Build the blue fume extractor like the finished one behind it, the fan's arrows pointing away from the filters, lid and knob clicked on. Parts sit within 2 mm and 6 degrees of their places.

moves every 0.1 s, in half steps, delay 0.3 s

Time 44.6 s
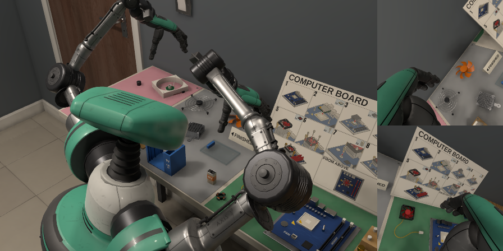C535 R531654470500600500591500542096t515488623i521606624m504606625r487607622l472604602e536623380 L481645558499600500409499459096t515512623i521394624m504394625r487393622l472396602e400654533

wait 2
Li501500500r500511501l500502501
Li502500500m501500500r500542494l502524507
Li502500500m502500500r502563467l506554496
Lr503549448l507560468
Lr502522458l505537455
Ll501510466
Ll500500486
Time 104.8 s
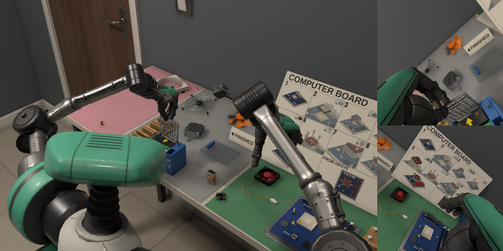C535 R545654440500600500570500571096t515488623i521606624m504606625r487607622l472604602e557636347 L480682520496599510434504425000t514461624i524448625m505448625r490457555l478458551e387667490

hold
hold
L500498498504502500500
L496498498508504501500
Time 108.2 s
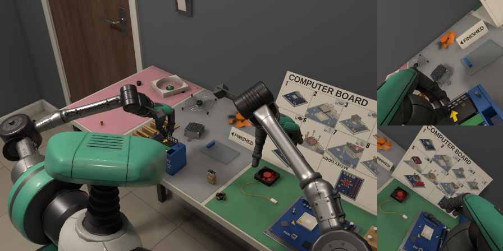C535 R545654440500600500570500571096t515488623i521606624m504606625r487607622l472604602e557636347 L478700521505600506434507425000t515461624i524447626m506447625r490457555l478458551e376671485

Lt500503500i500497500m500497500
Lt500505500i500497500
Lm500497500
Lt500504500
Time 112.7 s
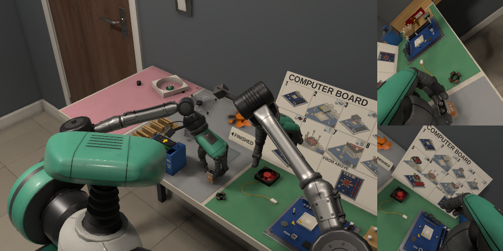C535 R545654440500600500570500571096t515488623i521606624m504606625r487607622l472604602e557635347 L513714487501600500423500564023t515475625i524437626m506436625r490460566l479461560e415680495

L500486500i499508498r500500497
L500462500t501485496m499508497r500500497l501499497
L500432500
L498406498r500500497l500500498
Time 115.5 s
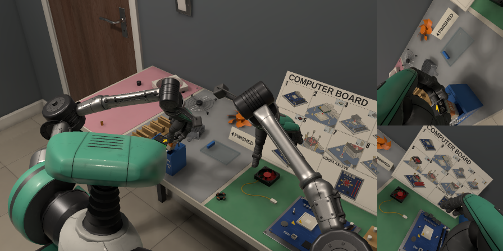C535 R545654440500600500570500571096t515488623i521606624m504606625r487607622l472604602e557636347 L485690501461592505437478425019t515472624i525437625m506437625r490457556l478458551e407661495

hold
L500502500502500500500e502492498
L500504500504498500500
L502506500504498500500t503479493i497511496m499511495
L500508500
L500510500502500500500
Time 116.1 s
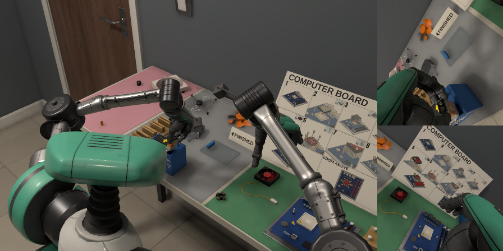C535 R545654440500600500570500571096t515488623i521606624m504606625r487607622l472604602e557636347 L485691501461592506437478425019t515472624i525437625m506437625r490457556l478458551e407661495

L500508500502500498500
L500504500500500494500
L500500500499498490500
L498498500499498488500
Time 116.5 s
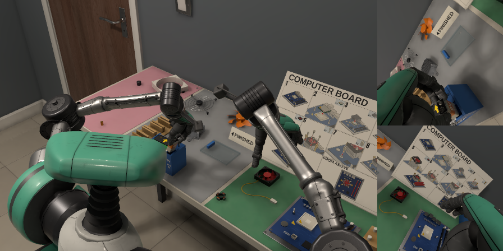C535 R545654440500600500570500571096t515488623i521606624m504606625r487607622l472604602e557635347 L486693501461592507438480424019t515472624i523437625m505438625r490457556l478458551e407661495

L494498500499498486500
L492498501499498484500
L492498501499498482500
L492500501499498482500
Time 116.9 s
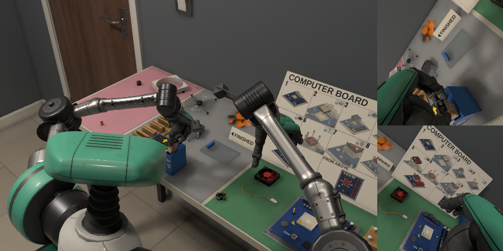C535 R545654440500600500570500571096t515488623i521606624m504606625r487607622l472604602e557635347 L486693501467594506438483424019t515472624i523437625m505438625r490457556l478458551e405662495

L492500501499498482500
L490500501497498484500
L490500501497498484500
L492500501499498482500
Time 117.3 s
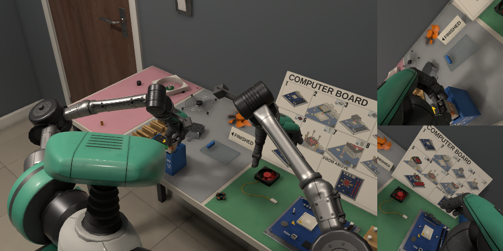C535 R545654440500600500570500571096t515488623i521606624m504606625r487607622l472604602e557635347 L484693502479598505437491423019t515472624i523437625m505438625r490457556l478458551e398664494

L492502499499500482500
L492502499499500482500
L492504499499500486500t501479493i499511496
L494504500
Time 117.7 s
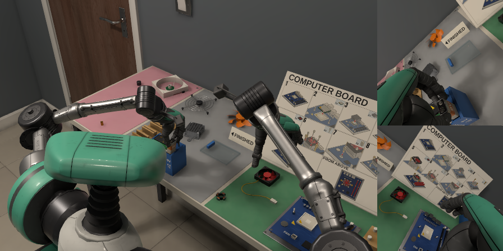C535 R545654440500600500570500571096t515488623i521606624m504606625r487607622l472604602e557635347 L483693502491600504437497422019t515472624i523437625m505438625r490457556l478458551e390665492

L496506500
L498508500
L498508500
hold
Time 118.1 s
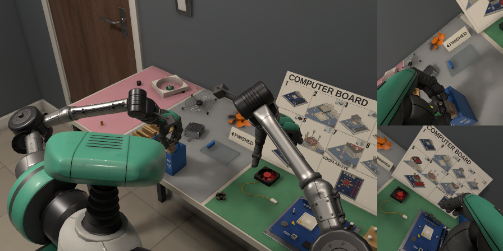C535 R545654440500600500570500571096t515488623i521606624m504606625r487607622l472604602e557635347 L482694502499600503437502422019t515472624i524437625m505438625r490457556l478458551e384667489

hold
hold
L500508500
L500518498
L500520498
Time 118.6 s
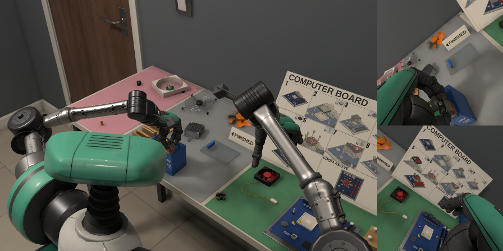C535 R545654440500600500570500571096t515488623i521606624m504606625r487607622l472604602e557635347 L482695502499600503437502422019t515472624i524437625m505438625r490457556l478458551e383667489

L498516500t501484496i499508498m500508497
L498510500t500495499i499503499m500503499
Lt500501500i500499500m500499500
L500500498t500501500i500499500m500499500
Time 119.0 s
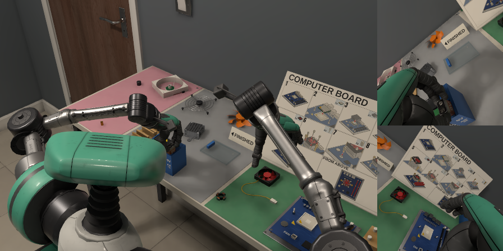C535 R545654440500600500570500571096t515488623i521606624m504606625r487607622l472604602e557635347 L482698502499600503437502422019t515472624i524437625m505437625r490457556l478458551e383668489

Lt500501500i500498500m500498500
L500500500t500502500i500498500m500498500
Lt500503500i500497500m500497500
Lt500502500
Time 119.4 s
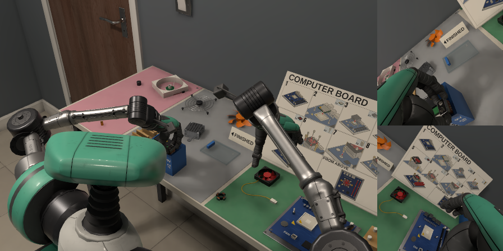C535 R545654440500600500570500571096t515488623i521606624m504606625r487607622l472604602e557635347 L482700502499600503437502422023t515474624i524436625m505436625r490457556l478458551e382668489

Li500498500m500497500r500501502l500500503
L502486500r500502506l501502505
L504466502m501499500r500501504l501503504
L521452512t501504500i500494500m501495500r501503504l501502504
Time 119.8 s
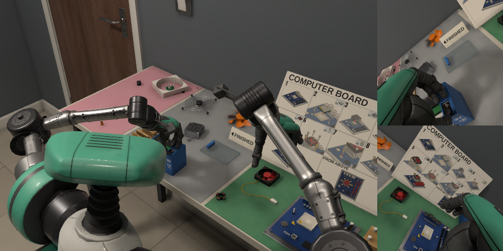C535 R545654440500600500570500571096t515488623i521606624m504606625r487607622l472604602e557635347 L482700502499600503437501422028t514476624i524432625m505433626r490457556l478458551e382668489

L550454528498502500500t501510500i500489500m501489500r501502503l500501504
L581466546498504500500t500515500i500485500m500485500r500501503e580482528
L602484560498506500500t500517500i499483500m500483500
L613496566500506498500t500518500i499483500m500483500r500500502
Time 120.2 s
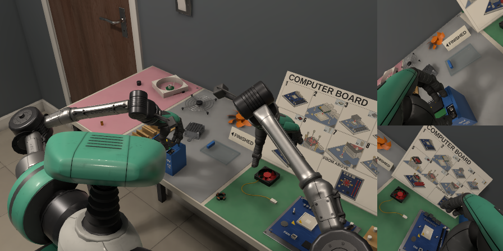C535 R545654440500600500570500571096t515488623i521606624m504606625r487607622l472604602e557635347 L483694503499600503437502422032t515477624i524430625m506430626r490460561l479461556e385667490

L617504567500506498500t500517500i500484500m500484500r500499502
L606526560500506498500
L585562548500506498500e572516501
L554592534i500499500e538526501
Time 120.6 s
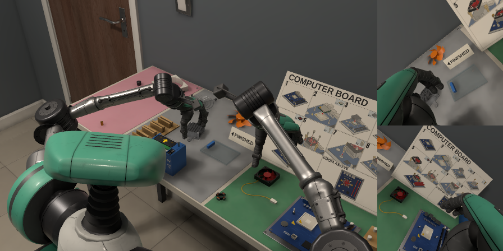C535 R545654440500600500570500571096t515488623i521606624m504606625r487607622l472604602e557635347 L503690513499600501434500425072t515497625i524409626m507409626r490461564l478461559e404665495

L523598518
L504588504
L498564500
L498538500
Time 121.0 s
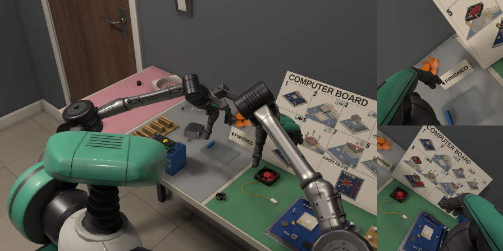C535 R545654440500600500570500571096t515488623i521606624m504606625r487607622l472604602e556635347 L521700523499600500432499427094t515508624i524399626m507399626r490460566l478461559e420667495

L500516498
L500504500
hold
hold
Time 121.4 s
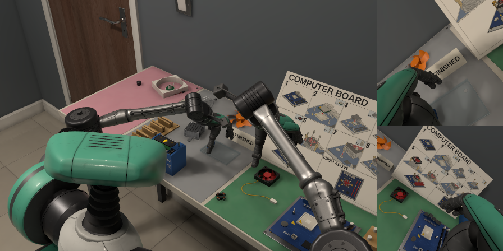C535 R545654440500600500570500571096t515488623i521606624m504606625r487607622l472604602e557636347 L521714524500600500432500427094t515508624i524399626m506399626r490460566l478461559e420673495

hold
L500502498
L500506498
L500510500
L500510500
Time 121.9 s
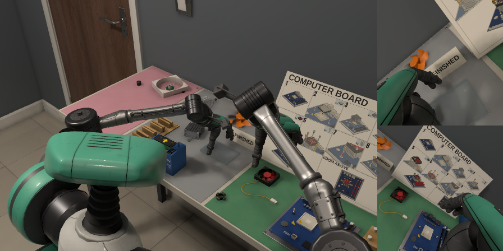C535 R545654440500600500570500571096t515488623i521606624m504606625r487607622l472604602e557636347 L521715524500600501432500427094t515508624i524399626m506399626r490460566l478461559e419673495

L500510500
L500510500
L500512500
L500512500
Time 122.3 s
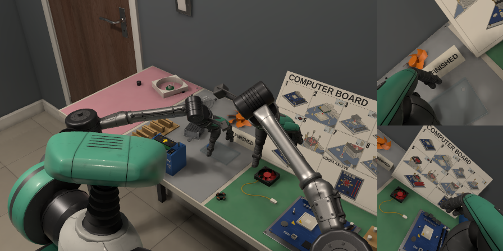C535 R545654440500600500570500571096t515488623i521606624m504606625r487607622l472604602e557636347 L521717524500600501432500427094t515508624i524399626m506399626r490460566l478461559e419674495

L500512500
L500512500
L502512500
L502510500
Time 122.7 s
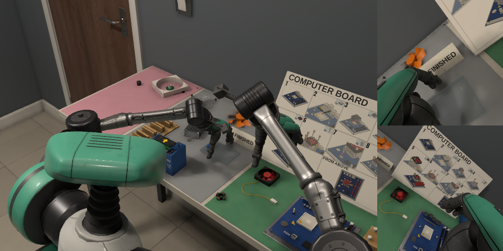C535 R545654440500600500570500571096t515488623i521606624m504606625r487607622l472604602e557636347 L522719524500600500432500427094t515508624i524399626m506399626r490460566l478461559e419675495

L500510500
L500512500
L500498500t500495500i500505500m500504500
Lm500505500
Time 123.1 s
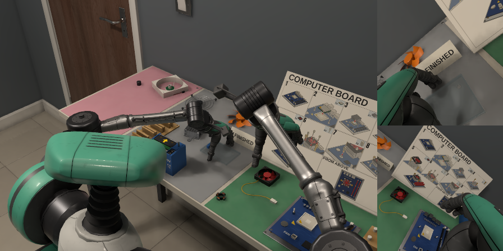C535 R545654440500600500570500571096t515488623i521606624m504606625r487607622l472604602e557636347 L522722524500600501432500427094t515508624i524399626m506399626r490460566l478461559e420676495

hold
Lt500496500i500503500m500505500
Lt500495500i500504500m500505500
Lt500495500i500504500m500505500
